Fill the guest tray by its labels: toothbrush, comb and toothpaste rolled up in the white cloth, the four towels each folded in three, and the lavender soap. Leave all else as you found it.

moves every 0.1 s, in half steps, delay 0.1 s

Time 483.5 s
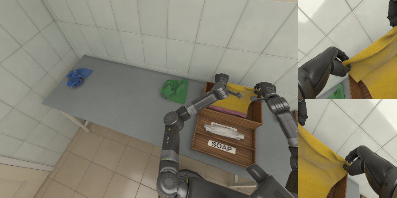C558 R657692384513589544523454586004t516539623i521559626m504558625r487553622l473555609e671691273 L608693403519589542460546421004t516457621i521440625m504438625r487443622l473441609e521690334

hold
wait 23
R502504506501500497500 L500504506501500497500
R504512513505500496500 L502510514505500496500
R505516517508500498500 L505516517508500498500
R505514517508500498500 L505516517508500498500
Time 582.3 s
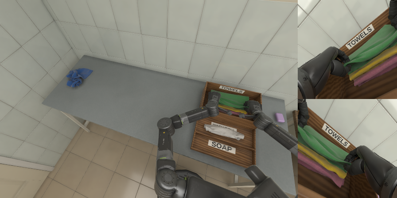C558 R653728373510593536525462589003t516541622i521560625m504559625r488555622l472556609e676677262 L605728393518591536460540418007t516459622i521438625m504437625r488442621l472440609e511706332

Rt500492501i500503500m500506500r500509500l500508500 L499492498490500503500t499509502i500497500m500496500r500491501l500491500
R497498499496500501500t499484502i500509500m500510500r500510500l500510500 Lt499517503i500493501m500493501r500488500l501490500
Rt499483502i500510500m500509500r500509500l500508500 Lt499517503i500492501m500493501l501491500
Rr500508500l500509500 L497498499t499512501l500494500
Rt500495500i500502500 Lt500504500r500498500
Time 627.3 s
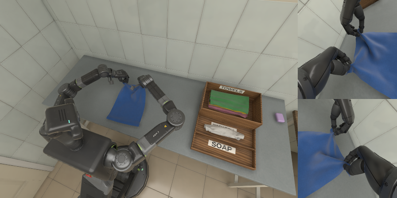C558 R472717424504599509459493591002t517540623i521558625m504557625r487552622l472555609e522674330 L436717437504599510409507460000t513455622i522444626m504448624r488451622l472449609e340691399

R513528534498500501500 L515530533498500501500
R513528534498500501500 L513530534498500501500
R513530534498500501500 L513528534498500501500
R513530534498500501500e477512526 L513528534498500501500
R511524528498500501500 L511524530498500501500
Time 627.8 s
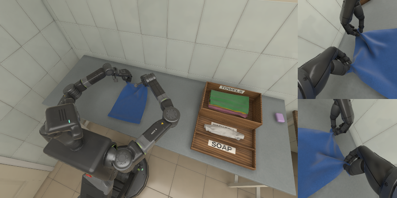C558 R476727434503600506459495591002t517540623i521558625m504557625r487552622l472555609e515679337 L440727448503600507409505460000t513455622i522444626m504448624r488451622l472449609e349694400

R510518524 L510520524498500501500
R508518520498500501500 L508516520
R508516519 L507516517498500501500
R504508511 L504508511
hold
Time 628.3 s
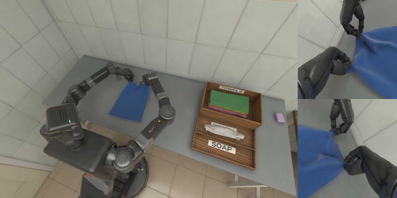C558 R478731440502600505459496591002t517540623i521558625m504557625r487552622l472555609e511682341 L442732453502600504409504460000t513455622i522444626m504448624r488451622l472449609e354695400

hold
hold
hold
R502506508498500501500 L502508508
R507516517 L506516519498500501500
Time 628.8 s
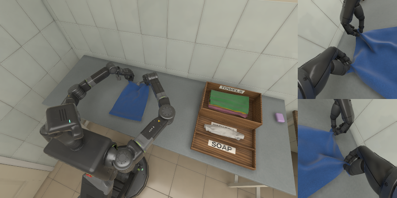C558 R478731440502600505459496591002t517540623i521558625m504557625r487552622l472555609e511682341 L442732454502600505409504459000t513455622i522444626m504448624r488451622l472449609e355695400

R507520523498500501500 L509520522
R507518523498500501500 L508518520498500501500
R508516520498500501500 L508516519
R508516519 L507516521499498503500
R508518520498500501500 L508516520
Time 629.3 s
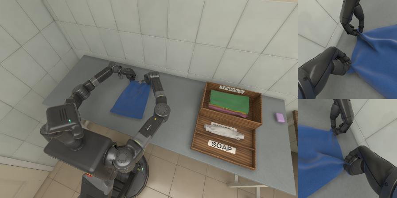C558 R481738447501600502459498591002t517540623i521558625m504557625r487552622l472555609e503686347 L445738461501600502409502459000t513455622i522444626m504448624r488451622l472449609e365695398

R508516520 L510516518498500501500
R504510511 L504508511
hold
hold
L499498496
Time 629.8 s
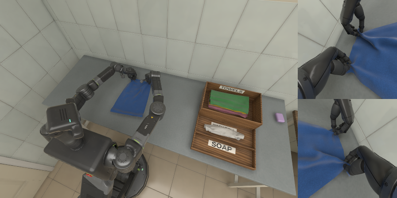C558 R482740450500600502459499591002t517540623i521558625m504557625r487552622l472555609e497687351 L446740464501600501409501459000t513455622i522444626m504448624r488451622l472449609e371694397

hold
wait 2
L499496496
R499500496 L499500496
R499508496501500502500 L497506497
R501514496 L497512497
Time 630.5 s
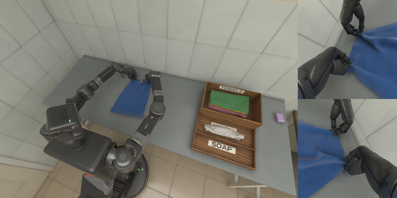C558 R482740450501600502459499591002t517540623i521558625m504557625r487552622l472555609e498687350 L446741464500600501409501459000t513455622i522444626m504448624r488451622l472449609e371694397

R501514497 L497514499499500498500
R501510497t500511496i499492497m501496498r500501500 L497510499t503492497i498510496m500501500r500499500l500499500
R503504497t499503499i499497499m500500499r500506500l500505500 L496504499t502500500i498503498m500496501r499494500l499494501
R507504496t498494501i500503500m500505500r500511500l500507500 L494502502t502508502i499498499m500493501r500490500l500493500
R507504496t498488501i500507500m500508500r500508499l500511500 L493502504t502517503i499491500m500489501r500487500l500487500
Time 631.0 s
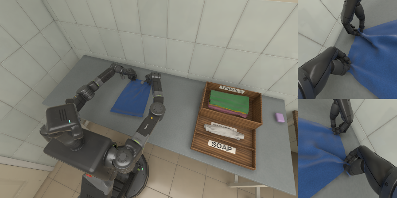C558 R483743450500600502459498591004t517539623i521559625m504558625r488554622l472557609e497689350 L446743464501600501409502459000t514456622i521444626m504446624r487448622l472446609e372695397

R507502496t498490501i500505500m500506501r500507500 L493502504t501512502i500495500m500493501r500493500l501494500
R510502497t499486501i500510500m500509501r500509500l500509500 L494500502t501516501i500489500m500489501r500491500l500491500
R510502497t499491501i500506501m500506501r500506501l500505500 L494502502t501510501i500494500m500493501r500497500l500496500
R509502495t500488500i500510500m500510500r500508500l500507500 L492502502t501516500i500489500m500487501r500492500l500491500
R509502495m500507500r500504500l500504500 L492502502t501511501i500494501m500491501r500496500l500495500
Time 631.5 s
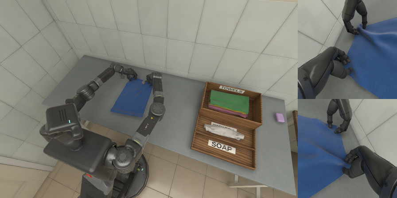C558 R485743450499600502459498591026t515526624i521567625m504567625r487567622l472569609e497690351 L445743465501600501409502459020t515470624i521435625m504436625r487435622l472434609e372695397

R509504495t500489500i500509500m500509500r500506500l500506500 L490502503t500516500i500489500m499487500r500492500l500491500
R507504496t500492500i500507500m500507500r500504500 L492502502r500495500l500495500
R509502495t500491500i500507500m501507500r500505500l500505500 L490502503t499516500i500489500m499489500r500493500l500493500
R509502495t500490500i500508500m501508500r500506500l501506500 L492502502t499514500i500490500m500492500r500495500l500495500
R510502497 L490502503t499514500i500491500m500492500r500495500l500495500
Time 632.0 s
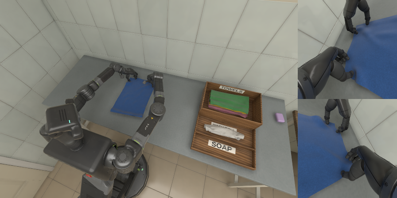C558 R487743450500600502459498591050t515514624i521580625m504579625r487575622l472577609e497690350 L444743466502600501409502459048t516484624i521422625m503420625r487425622l472423609e372694397

R510502497t499492499i500506499m500507499r500506500l500506500 L492500502t499514499i500490499m501496500r500494500l500494500
R509502495t499494500i500503499m499505500 L490502503i500492500m500501501
Rt499499500r500501500l500501500 L490502503t499498500i500502500m500501500r500501500l501501500
Rt499509501i500495501m499497501r500498500l500497500 L492500500t499486501i500510501m500503500
Rt499517499i499491501m500494500l500497500 Lt499479499i500514500m500504499
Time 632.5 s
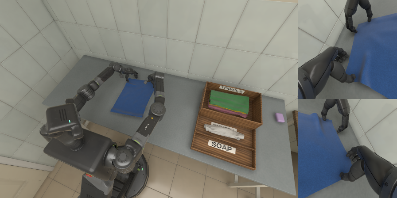C558 R489743450499600502459498591062t516510624i521586624m504587625r487581622l472584609e497690350 L443744467501600501409502459064t518493623i521412625m504416625r487419622l472417609e373694397

R503502497t500519498i499489500m500493500 Lt498501500i500502500m500502500r500497500l500497500
Rt500515498i500491500m500494500r500498500l500498500 Lt499501500i500502500m500502500r500499500l499500500
Rt500506499m500494499r500495500l500495500 Lt499498500i500504500m500504500r500506500l500506500
Rt499500501m500495500r500493500l500494500
Rt499498501m500496500r500493500l500494500 Lt499497500i500504500
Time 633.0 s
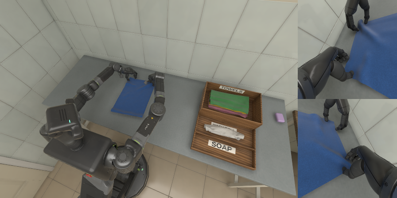C558 R489743450500600502459498591032t516529622i521575625m504577624r487576622l472578609e497690350 L442743467501600501409501459043t516480623i521424625m504421625r487424622l472422610e373694397

Rt499497501l500496500 Li500502500m500502500r500504500l500504500
Ri500498500m500498501r500497500l500497500 Lr500503500
R500494494t500496501i500499500m500499500r500500501l501500500 L497494497t500502501i499500500r500501500l500501500
R499484490t500495501m500499500r500502500l500501500 L496484495t500503501i500499500r500497500l500497500
R499476490t500488501i500505500m500505500r500509500l500509500 L496476493t500509501i500492500m500495501r500489500l500490500
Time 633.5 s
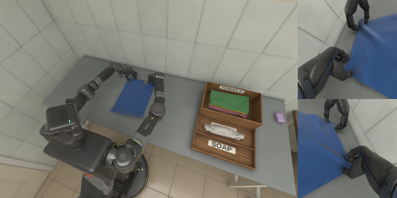C558 R489743449500600502459498591033t515526624i521573625m504574625r487571622l473573609e499689349 L442743467501600501409501459038t515478624i521427625m504424625r487429622l473427610e372694397

R495472491t500495500i500501500m500501500r500503499l500505500 L496470489t500503500i501498500m500500501r500495500l500495500
R495470491t500492500i500505500m500504500r500506500l500507500 L495472489t500507500i500494500m500495500r500493500l500493499e487486506
R495470491t500499500i499500500m500499500r500501500l500501500 L495472491t500501500i500500501m500501500r500499500l500499499
R491468478500508500500t500493500i500506500m500505500r500506500l500505500e530478482 L492470480500494500500t500506500i500494500m500495500r500494500l500494500
R483468459498516501500t500493500i500506500m500506500r500507500l500505500e553472462 L483468459498484501500m500496500
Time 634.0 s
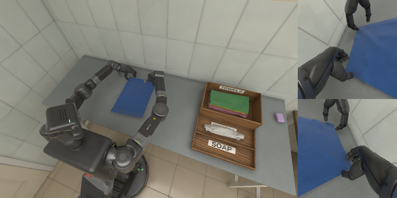C558 R488736448500600502459498591045t515517624i521577625m504577625r487578622l472580610e504685346 L442736465501600501409502459051t515486624i521420626m504420625r487420622l473418609e365692399

R478464444498522501500t500496500i500504500m500504500r500504500l500504500 L476464444498476501500
R474462437498526501500t500495500i500505500m500505500r500505500l500504500 L472462437500474500500t500503500i500497500m500497500r500497500l500498500
R474460437499528503500i500503500 L472460437500474500500t500504500i500497500m500497500r500497500l500497500
R474460437499526503500t500496500i500504500m500504500r500504500l500504499 L474460437498474501500i500497500m500497500r500497500
R474460437498526501500t500497500i500503500m500503500r500503500 L474460437498474501500t500504500i500497500m500496500r500497500l500497499
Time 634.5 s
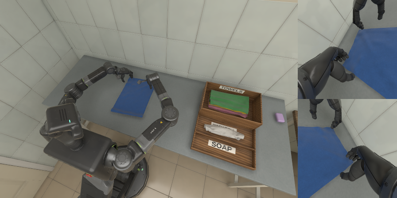C558 R483728434500600501478499598060t515509624i521585625m504584625r487585622l472587610e516678336 L436728453501600502419501442061t515491624i521415625m504415625r487414622l472412609e348692400

R474460437498528501500t500497500i500503500m500503500r500503500l501502500e522464470 L474462437498472501500
R473468435498526501500t500497500i500503500m500503500r500503500l500502500e519470473 L473468435498474501500t500502500i500498500r500498500
R472482431498522501500r500502500e517478474 L473480433497478499500
R474496429499520503500t500498500i500502500m500502500r500502500l500502499 L472494429497480499500t500502500i500498500m500499500r500498500
R474498429501520504500 L471498427497480499500
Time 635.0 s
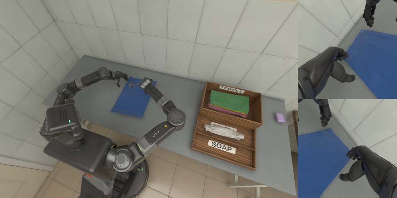C558 R476720415500600501503499600069t515505624i521589625m504589625r487590622l472591609e524670326 L428720434501600501436501423069t515495624i521412625m504411625r487411622l472409608e335690399

R473500427501520502500t500498500m500502500 L472500429497480499500t500502500i500498500m500498500r500498500l500499500e475500495
R473498427499520503500i500501500m500501500 L472498429497480499500e480498496
R474498429499520503500t500498500i500502500m500502500r500501500l499504499 L472498429497480499500t500502500i500498500m500498500r500498500l500498499e484500497
R474498429501520502500m500501500 L471498427499480498500t500501500i500499500
R478498442501516502500i500501500r500501500 L477498440499486498500
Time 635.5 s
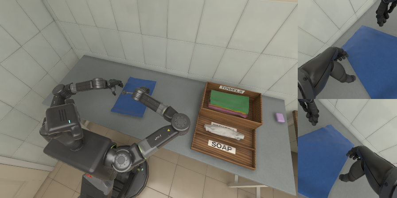C558 R470720398498600502520498598072t515503624i521591626m504591625r487591622l473589609e527669321 L421720417503600500450502413073t515497624i521409625m504409625r487409622l472408608e330691398

R486498469l500502499 L489498470498492501500
R495498491 L498500492
hold
R500498500
hold
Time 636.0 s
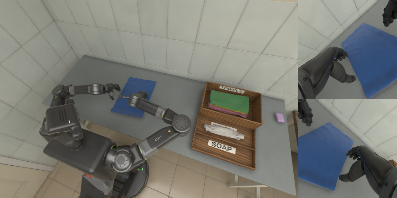C558 R467720391497600503527498596074t515502624i521591626m504591625r487591622l473590609e528669320 L419720409504600500457502410074t515497624i521409625m504409625r487408622l473410609e330691397

hold
L501496496
hold
hold
hold
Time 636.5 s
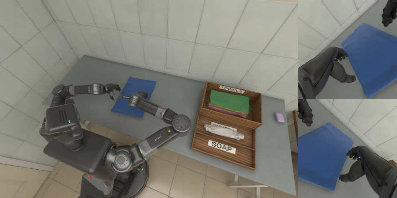C558 R467720391497600503527498596074t515502624i521591626m504591625r487591622l473590609e528669320 L419720409503600500457501410074t515497624i521409625m504409625r487408622l473410609e330691397

R502520506t500501500i500499500m500499500l499503499 L501520504i500501500m500501500r500501500l499497499
R504544511500498500500r500499500l499502499e496520508 L504544507500498500500i499500500m501500500r500502500l499498499
R505556515t500505500i500498500e498524507 L505556509t500495500i500502500m500501500
R505552515500498500500t500502500m500499500r500498500e498524507 L505554511500498500500t500498500m500502500
R504552513500496500500t500504500i500498500m500498500r500499500e496528508 L505552509502496499500t500495500i500503500
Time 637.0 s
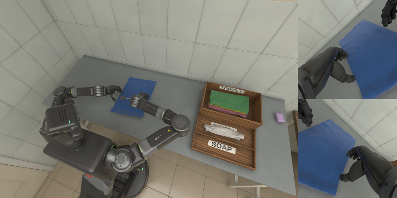C558 R468729393497600502526499596070t515505624i521590625m504590625r487591622l473589609e527672321 L420729411503600500458501409071t515495624i521410625m504409625r487410622l473411609e330695397

R504550513t500499500i500499500m500499500e499528504 L504548507t500501500i500501500m500501500
R502536508e497520505 L503536503
R501522502 L500522500i500499500
R499512498 L499512498499500498500
R499512498 L497514499
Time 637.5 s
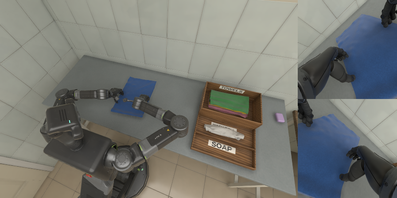C558 R469739396497600502525499597069t515505624i521589625m504589625r487590622l473588609e527678322 L421739412504600501459502409070t515495624i521411625m504411625r487410622l473411609e330701395

R497514499 L497514499
R497516499 L499514498
R499514498 L500514500
R499512498 L499512498
R499508498 L499506498
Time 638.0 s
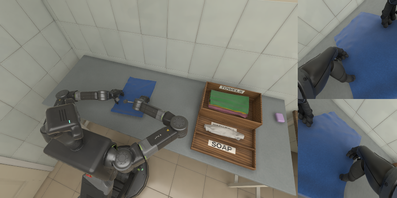C558 R469743396497600502525498597069t515505624i521589625m504589625r487590622l473588609e526681322 L421743412504600500459502409070t515496624i521411625m504411625r487410622l473411609e329703394

hold
hold
Rt500503500i500499500m500499500r500495500l499499500 L499504498t500497500i500501500m500501500r500505500l500501500
R499504498t501510500i500495500m500497500r500494500l499497500 Lt500490500i500505500m500503500r500506500l500503500
Rt501517500i500492500m500495500l500498500 Lt501483500i500509500m500505500l499502500
Rt501518499i500491500m500494500r500496500l500500499 Lt501481499i500509500m500506500r500504500l499500499
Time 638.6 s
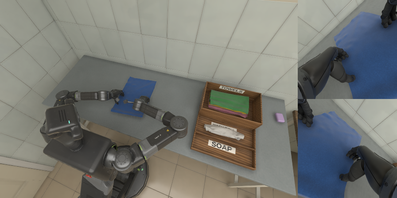C558 R469743396497600502525498597064t515508624i521586625m504588625r487585622l473583611e526681322 L421743412504600500459502409065t515492624i521413625m504412625r487414622l474416611e330703394

Rt501515499i500492500m500494500r500495500l499499498 Lt501484499i500509500m500507500r500505500l499501498
Rt500508499i500494500m500494500r500493500l499497498 Lt500491499i500507500m500507500r500508500l499504498
Rt500503500 Lt500498500i500504500m500505500r500506500l499503498
Rt499495501i500501500m500499501r500499500l500502499 Lt500505500i500499500m500501500r500501500l499498499
Rt499489501i500505500m500503501r500505500l500505500 Lt499512501i500495500m500497500r500495500l500494500
